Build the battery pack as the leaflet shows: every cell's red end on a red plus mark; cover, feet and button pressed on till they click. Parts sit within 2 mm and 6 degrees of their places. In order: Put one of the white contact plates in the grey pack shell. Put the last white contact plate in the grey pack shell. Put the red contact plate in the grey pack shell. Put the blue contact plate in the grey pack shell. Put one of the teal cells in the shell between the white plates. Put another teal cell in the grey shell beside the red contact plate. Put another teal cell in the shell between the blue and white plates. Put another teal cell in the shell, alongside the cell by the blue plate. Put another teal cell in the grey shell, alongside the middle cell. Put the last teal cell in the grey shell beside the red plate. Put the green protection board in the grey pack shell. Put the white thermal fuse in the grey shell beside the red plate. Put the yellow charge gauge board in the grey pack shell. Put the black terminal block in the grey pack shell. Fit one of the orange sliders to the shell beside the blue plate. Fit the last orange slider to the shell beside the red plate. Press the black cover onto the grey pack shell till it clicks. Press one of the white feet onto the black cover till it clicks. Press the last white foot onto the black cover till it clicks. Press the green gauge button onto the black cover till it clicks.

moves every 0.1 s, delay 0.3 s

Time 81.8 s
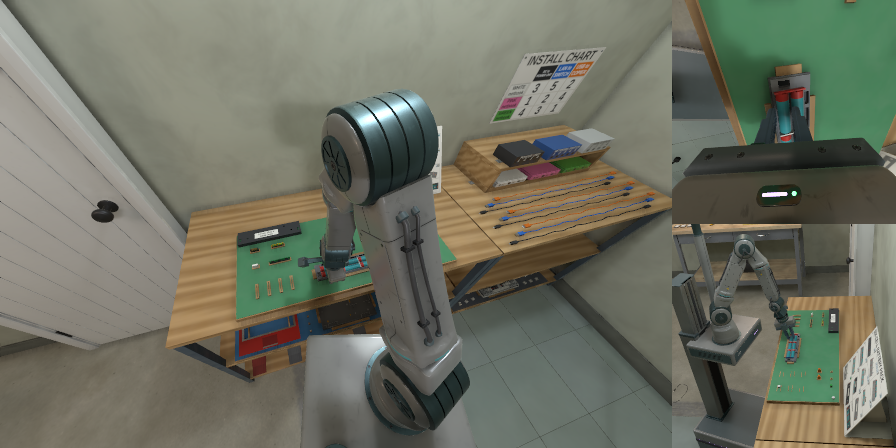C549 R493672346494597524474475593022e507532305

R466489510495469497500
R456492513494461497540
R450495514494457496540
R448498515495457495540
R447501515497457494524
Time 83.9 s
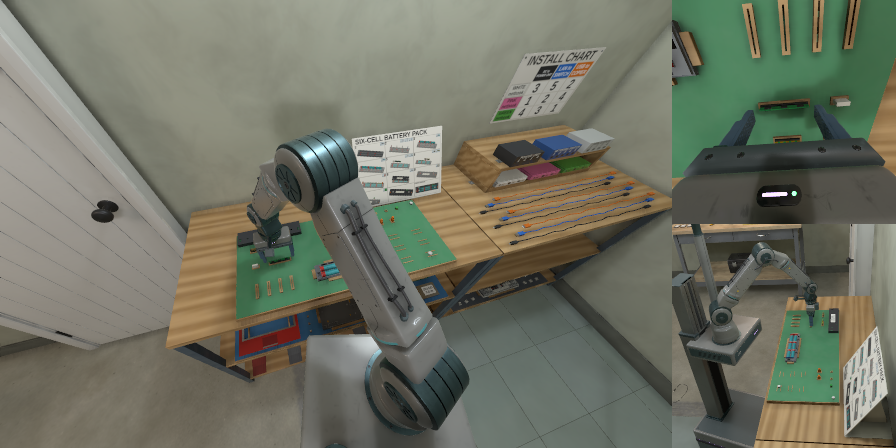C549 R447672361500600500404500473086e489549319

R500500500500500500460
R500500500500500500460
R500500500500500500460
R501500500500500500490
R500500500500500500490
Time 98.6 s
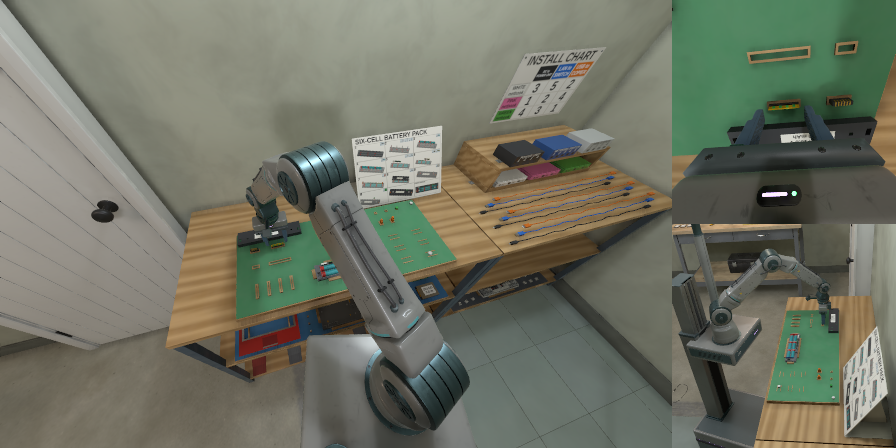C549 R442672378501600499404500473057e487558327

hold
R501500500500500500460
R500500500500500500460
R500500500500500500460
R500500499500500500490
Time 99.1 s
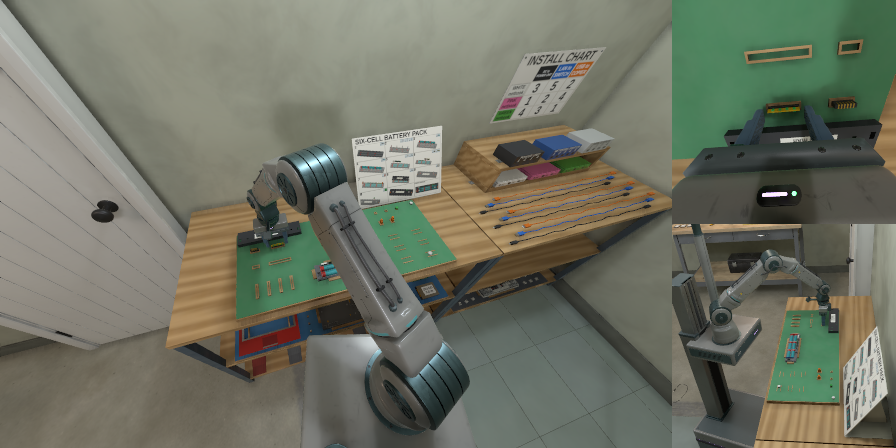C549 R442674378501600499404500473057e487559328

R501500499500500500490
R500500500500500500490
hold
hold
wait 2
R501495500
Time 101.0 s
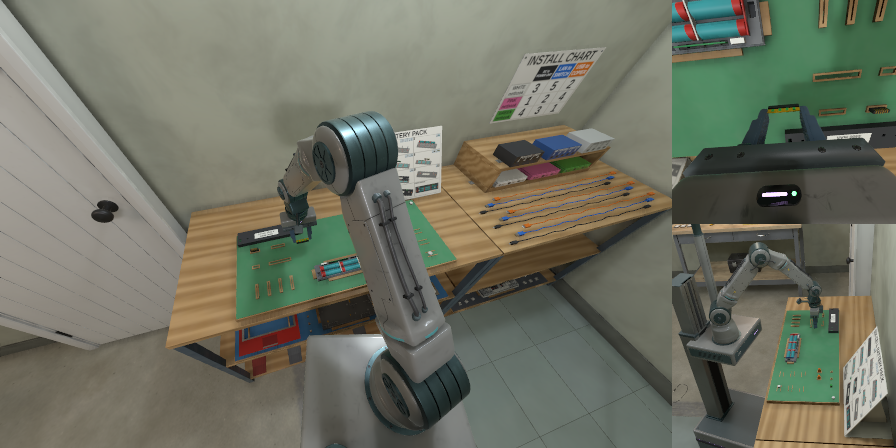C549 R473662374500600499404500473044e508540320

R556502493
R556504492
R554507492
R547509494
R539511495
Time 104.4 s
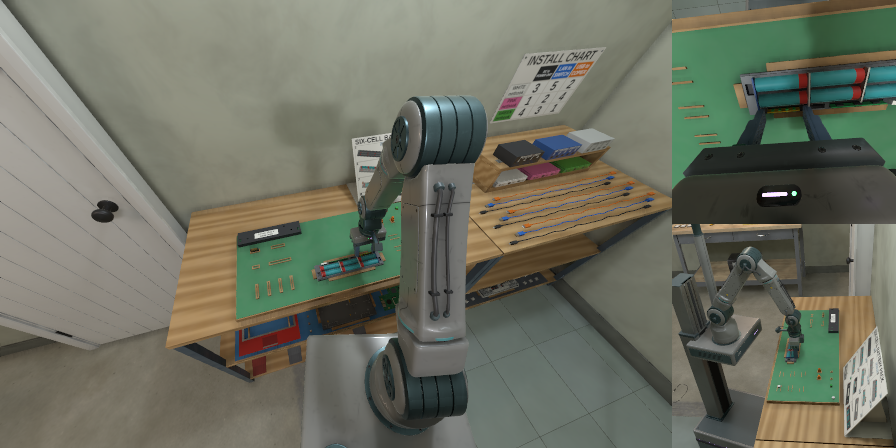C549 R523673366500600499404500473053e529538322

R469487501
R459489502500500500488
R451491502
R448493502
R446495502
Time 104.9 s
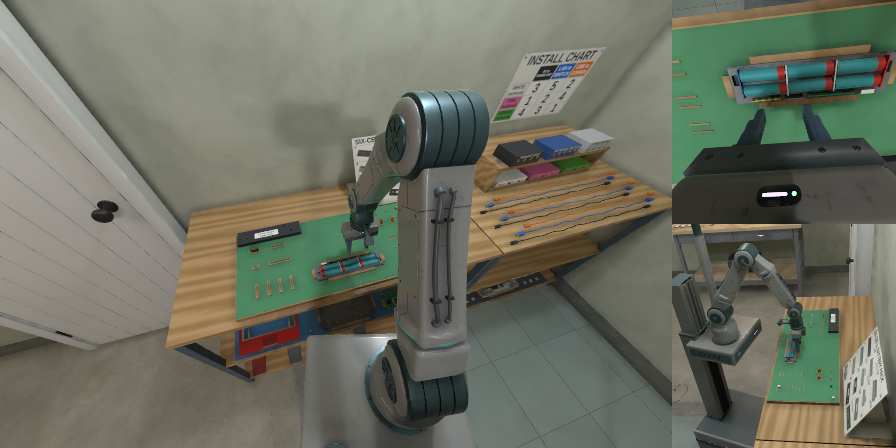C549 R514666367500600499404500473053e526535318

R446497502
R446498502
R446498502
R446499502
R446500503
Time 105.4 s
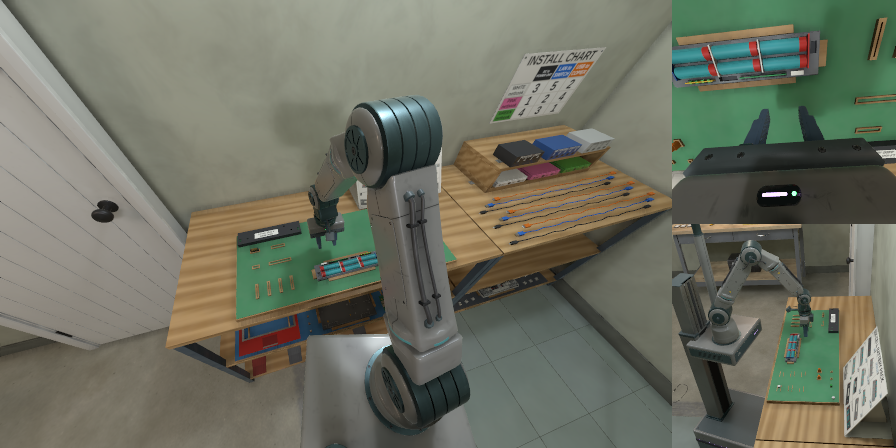C549 R486663368501600499404501473041e513537317

R446501503
R446502502
R447503502
R447504502
R448505502
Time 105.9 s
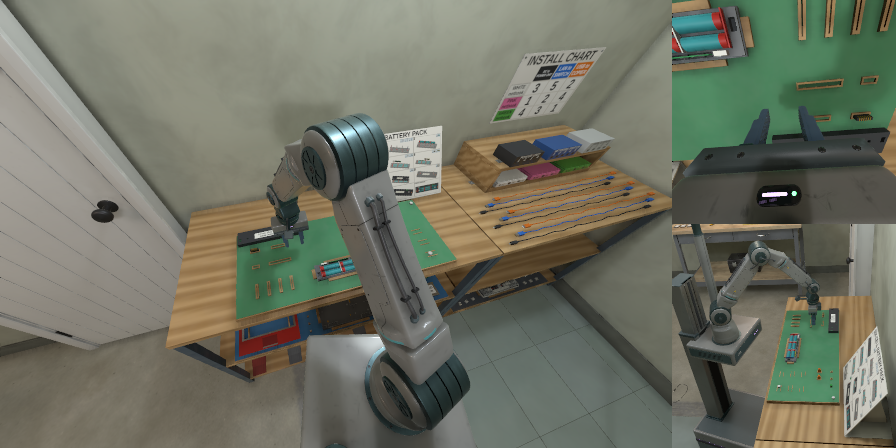C549 R458663370501600499404501473041e499543319

R450507502
R456509502
R465510502
R477510501
R487509501
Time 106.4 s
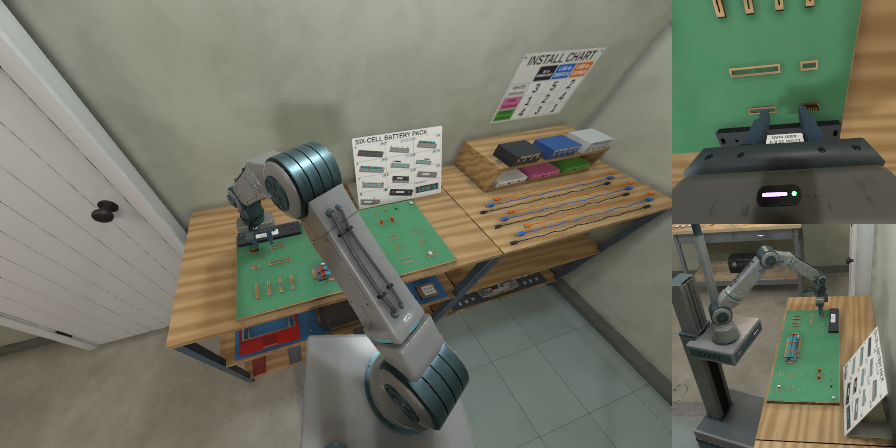C549 R431666371501600499404501473041e484555321

R494506500
hold
hold
R501500500
hold
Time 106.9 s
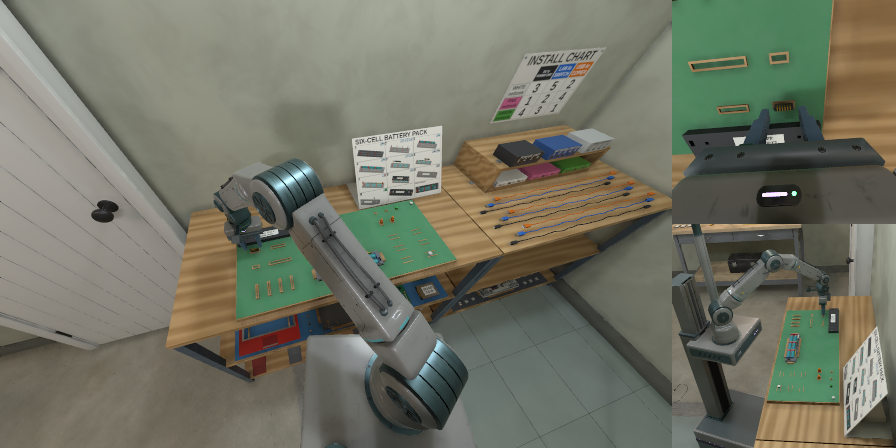C549 R421670371501600500404501473041e477563323

R501503500
R501506500
R500507501
R500506501
R500504500
R501503500
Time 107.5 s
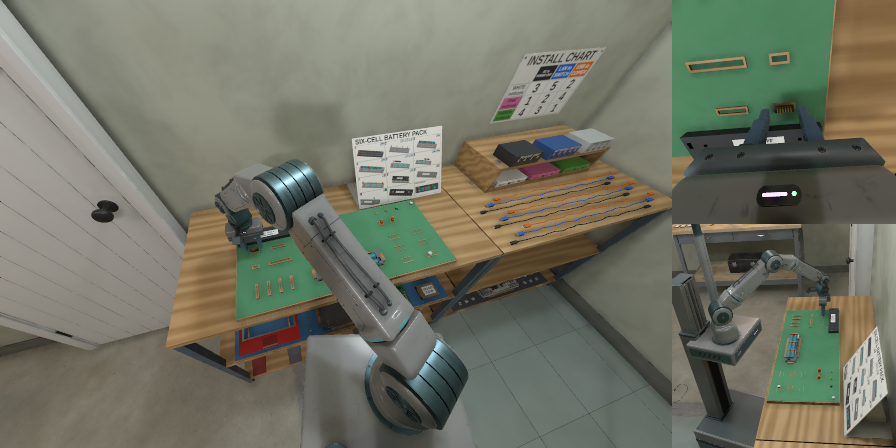C549 R422672371501600500404501473041e476564323

R500501500
hold
R500499500500500500460
hold
hold
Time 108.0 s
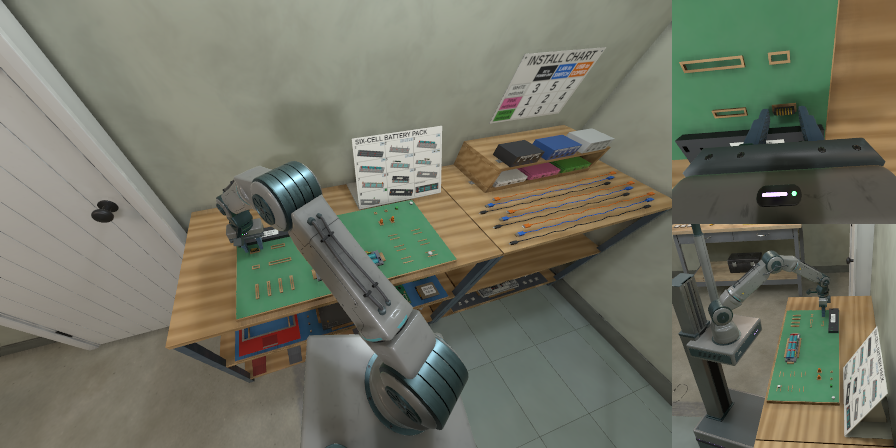C549 R422673372501600500404501473041e476565324

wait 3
R500496499
R501491499
R507485499
R515482499
R527482498
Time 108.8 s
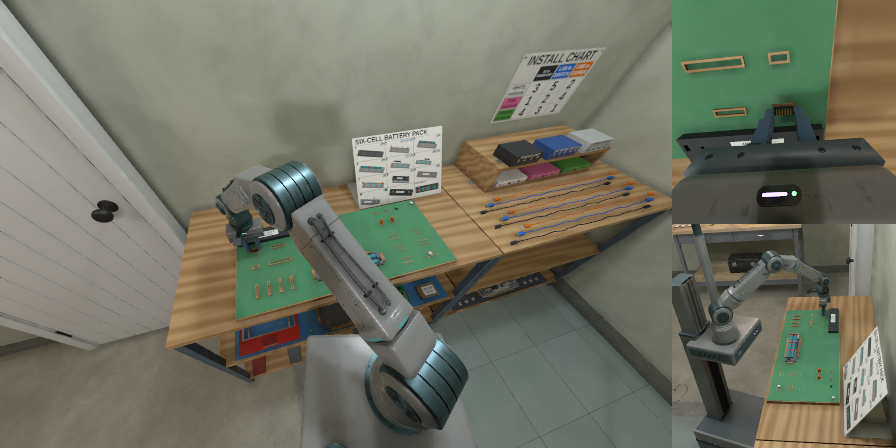C549 R422672371501600500404501473028e476565324

R539484496
R548487496
R553489496
R555493495
R556495495
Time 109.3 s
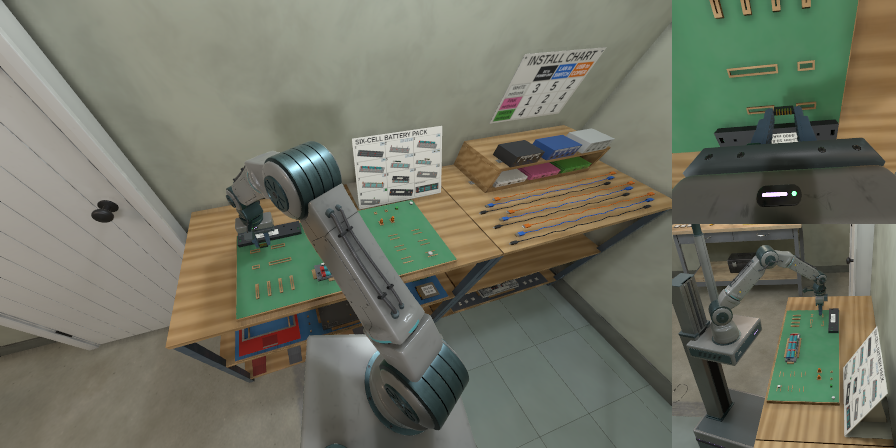C549 R435664370500600500404500473028e484554321

R556496495
R556497495
R556499495
R555501495
R555502495
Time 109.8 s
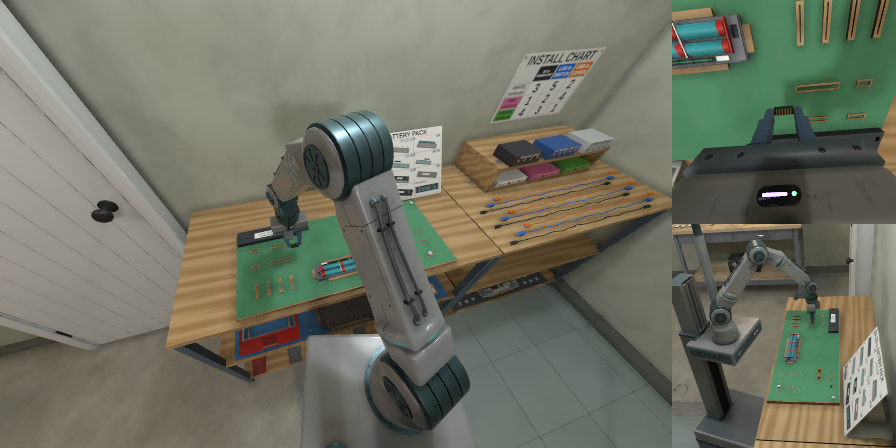C549 R464660367500600500404500473028e500542317

R556503495
R555505495
R553507496
R546510496
R537511496
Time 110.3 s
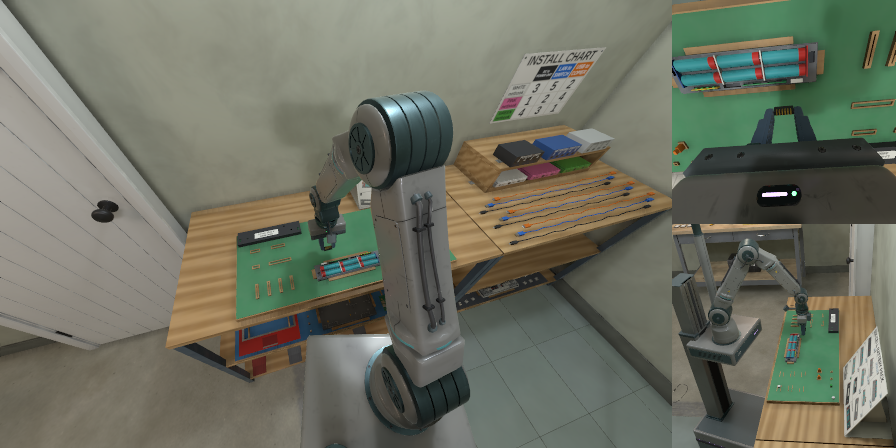C549 R493661365500600499404500473028e515535314

R525512498
R514511499
R506507499
hold
R500500500
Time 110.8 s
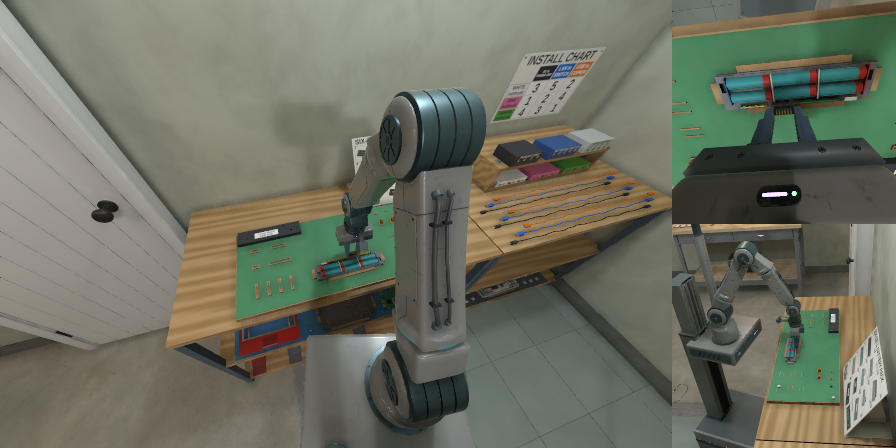C549 R512667363500600499404500473028e524534316

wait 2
R500501500
R500503500
R500505500
R500506500
R500505500
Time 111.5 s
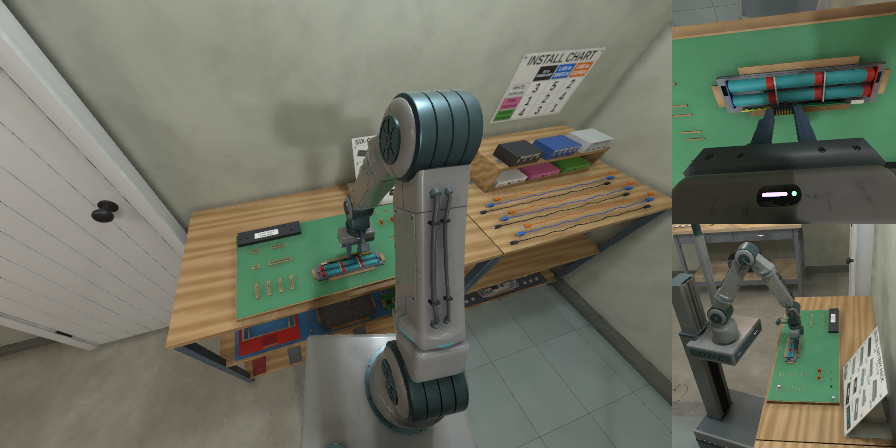C549 R513668363500600499404500473028e524535317

R500503500
R500502500
hold
hold
hold
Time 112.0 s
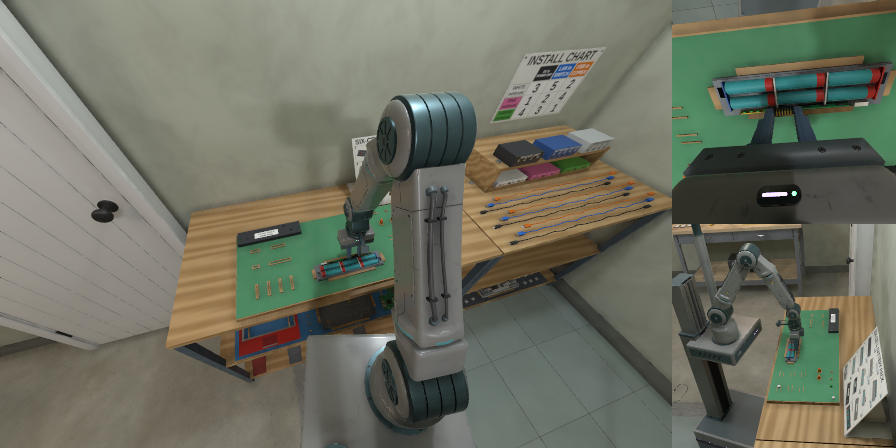C549 R513671363500600499404500473028e524536319

R500500500500500500510
R500500500500500500509
hold
hold
hold
hold
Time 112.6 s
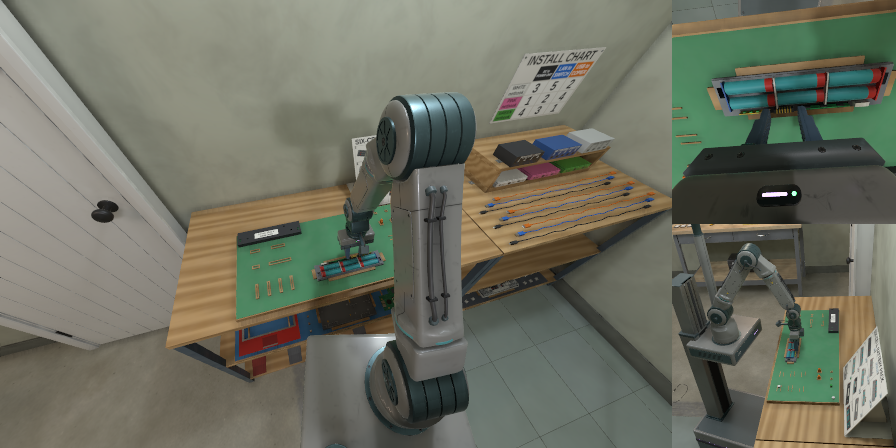C549 R513671363500600499404500473037e524536319

R500496500
R501491501
R506487506
R514487514
R523489525
R531491533500500500481
R536494538
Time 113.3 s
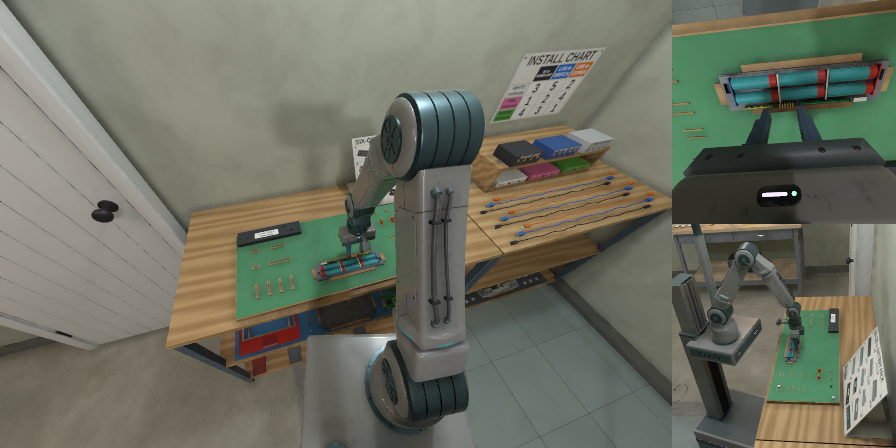C549 R515667364500600499404500473037e525535317

R539496541
R540498543
R540500543
R540502542
R539503540
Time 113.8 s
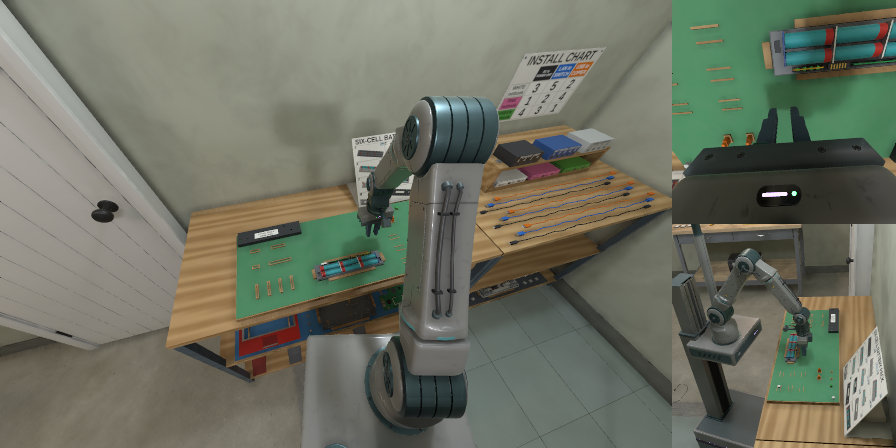C549 R532663383500600499404500473018e533539323

R534505536
R528506530
R519508521
R512508513
R505505506
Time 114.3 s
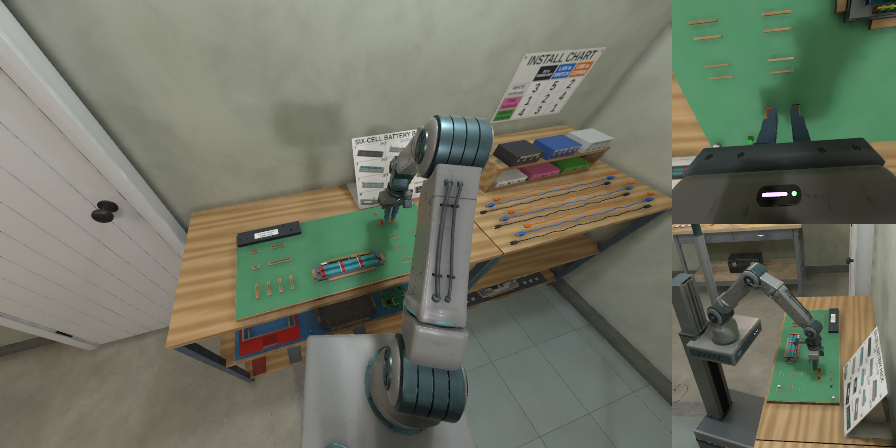C549 R551665404500600499404500473018e544550335

hold
hold
hold
R500503500
R500507500
R500509499
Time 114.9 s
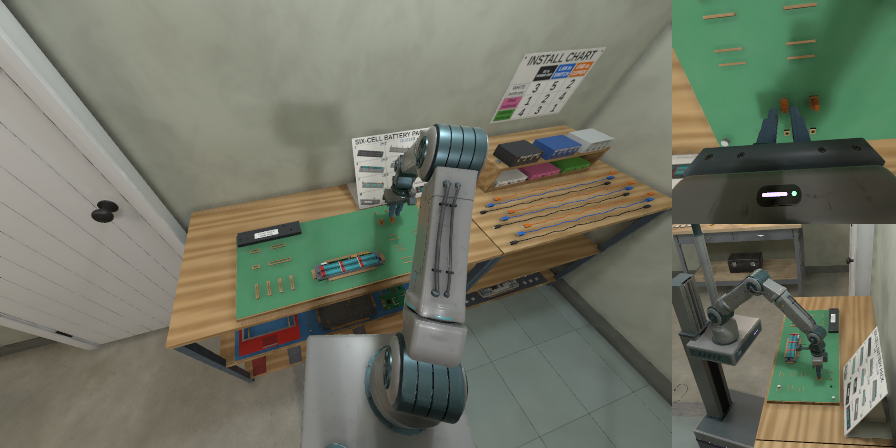C549 R556668408500600499404500473018e547555340

R500508499
R500506500
hold
hold
R500500500500500500482
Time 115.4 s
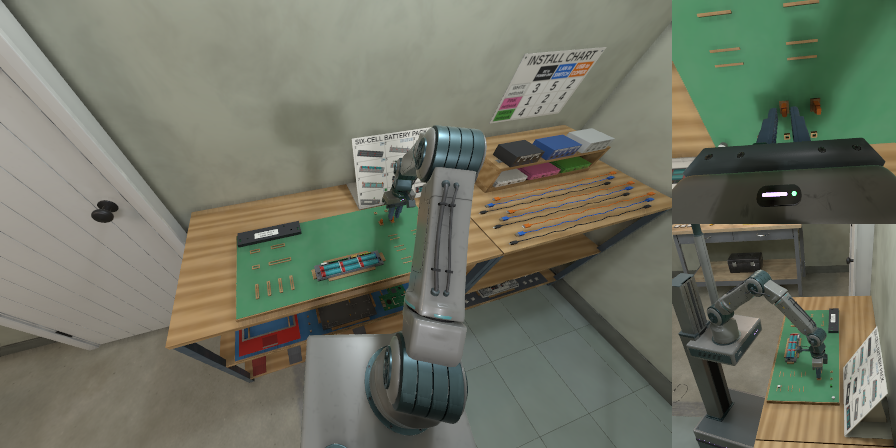C549 R556671408500600499404500473018e547557341

hold
hold
hold
hold
hold
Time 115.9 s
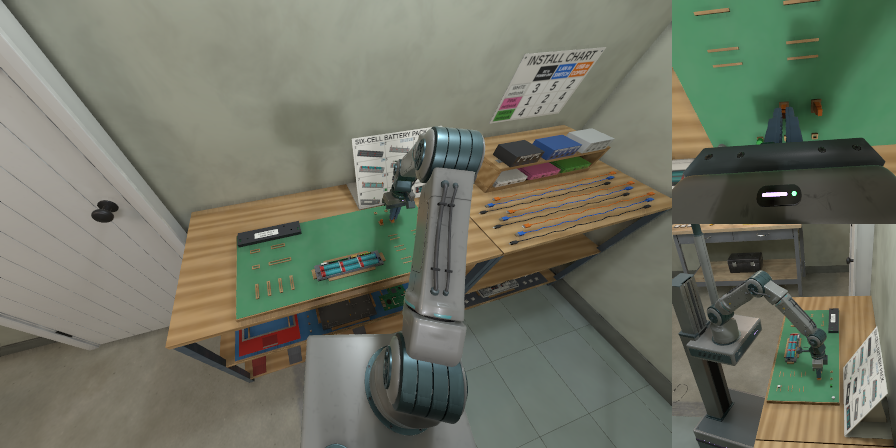C549 R556672408500600499404500473005e547557341

R500496500
R499491499
R498485495
R495483488
R491483477
R486485467
R483488459
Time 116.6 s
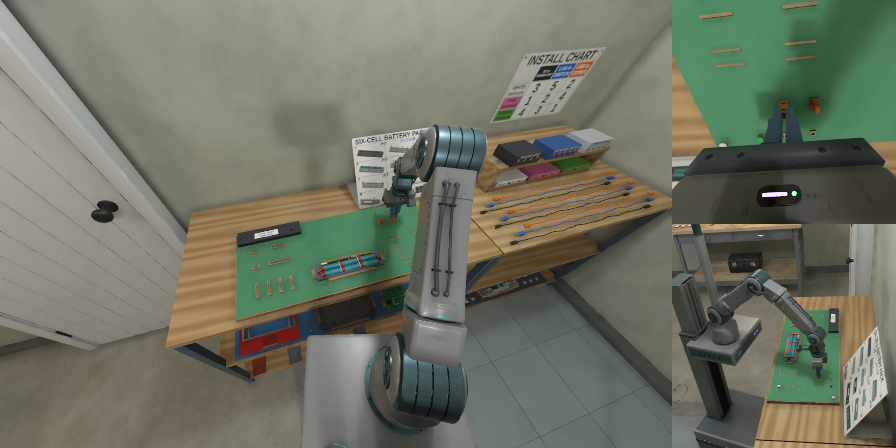C549 R555668408500600499404500473005e547555339

R481491454
R481495451
R481498451
R481502452
R482505455
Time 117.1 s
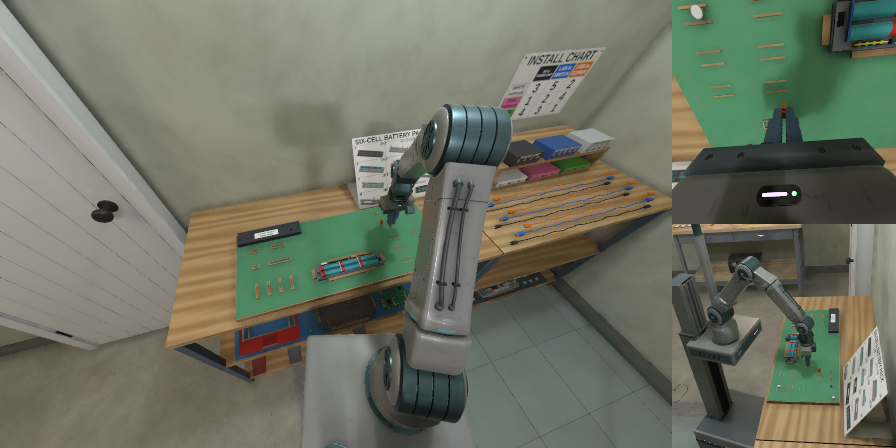C549 R548661390500600500404500473005e542542326

R484507461
R487509469
R492510479
R496510489
R498507495
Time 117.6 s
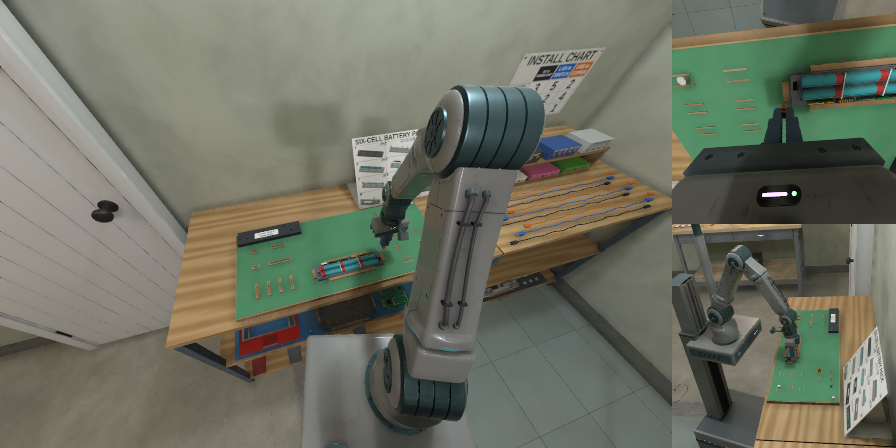C549 R538663364500600500404500473005e537532313

hold
hold
hold
R500500501500500499500
R500502501501500498500
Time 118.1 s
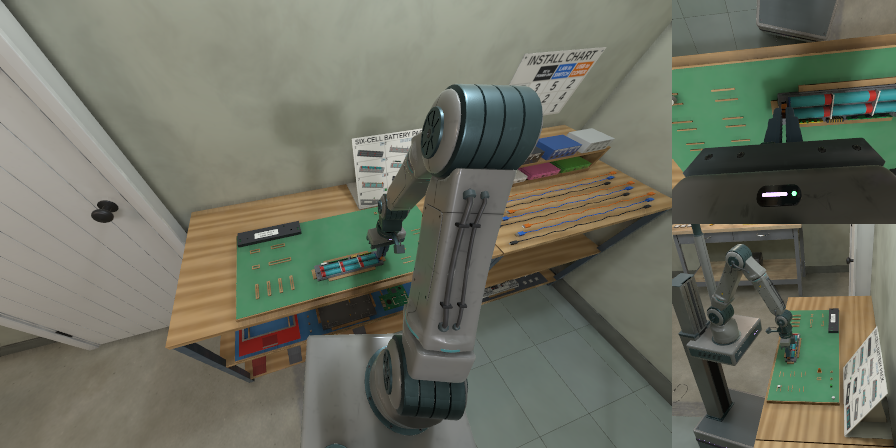C549 R536666360500600499404500473005e536532314

R500504500501500497500
R500505500
R500505500
R500504500
R500504500
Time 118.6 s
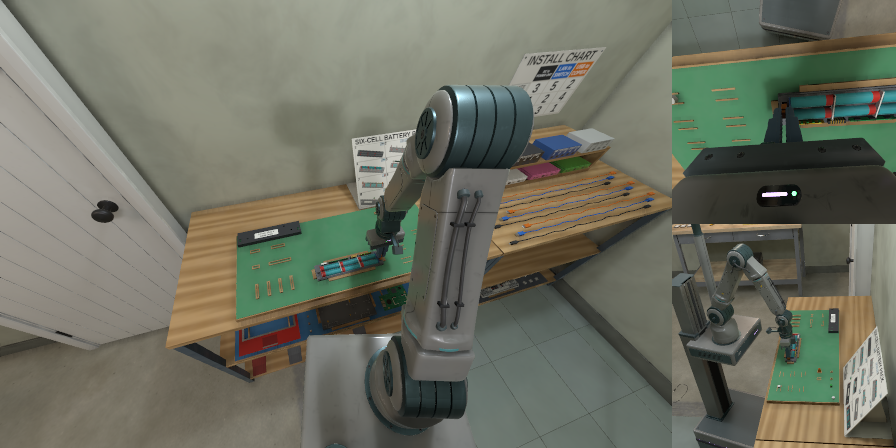C549 R536667360503600500404503473005e535533314

R500504500
R500505500
R500504500
hold
hold
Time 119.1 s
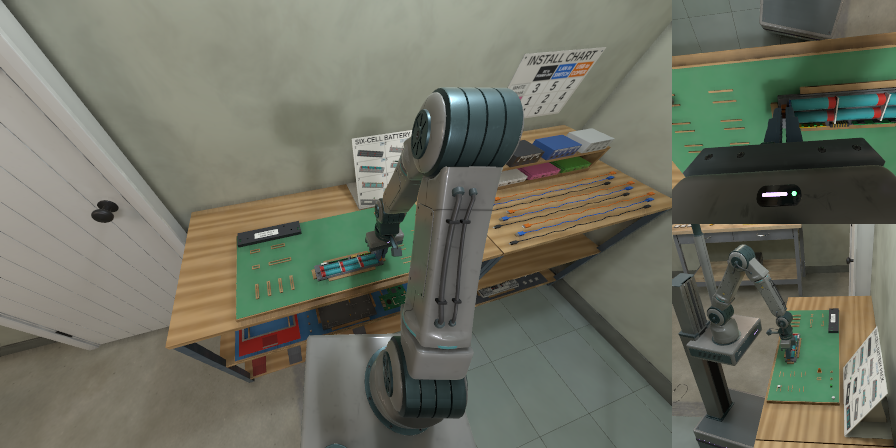C549 R536670360503600500404503473005e534534317

R500500500500500500510
R500500500500500500509
hold
hold
hold
